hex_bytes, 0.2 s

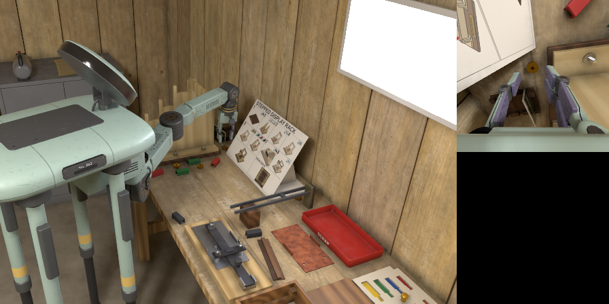R 22 975 1926, -4 99 13, -96 0 -30, 45. Base. Camera 1051, 2 48 88, 100 -4 0

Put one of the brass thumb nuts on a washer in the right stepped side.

8008008008008008009EF800800800
